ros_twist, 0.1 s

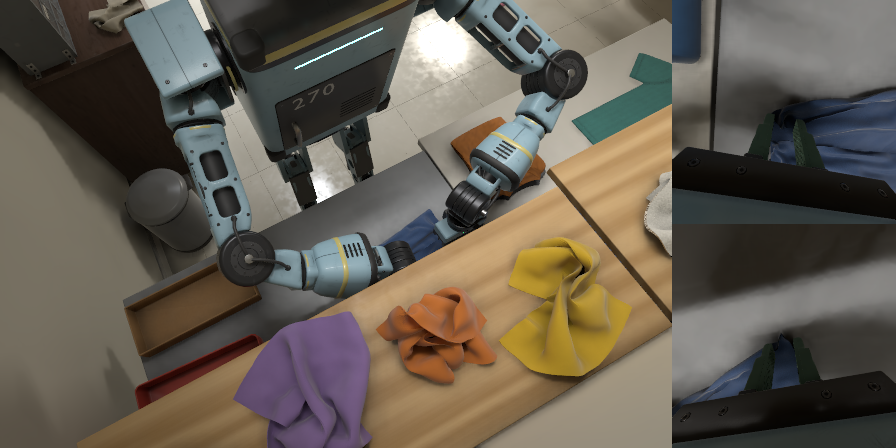R 495 -50 27, 28 -1 -96, 0 -100 1, 26. L 412 147 23, 9 0 -100, -1 -100 0, 26. Base. Camera 610 -234 1045, -35 13 -93, 47 88 -6

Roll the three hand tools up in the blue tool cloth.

right_twist: {linear: {x: 0.000, y: 0.000, z: 0.000}, angular: {x: 0.00, y: 0.00, z: 0.00}}
right_gripper: {position: 0.022}
left_twist: {linear: {x: 0.005, y: -0.003, z: 0.000}, angular: {x: 0.00, y: 0.00, z: 0.00}}
left_gripper: {position: 0.022}
cmd_vel: {linear: {x: 0.000, y: 0.000}, angular: {z: 0.00}}
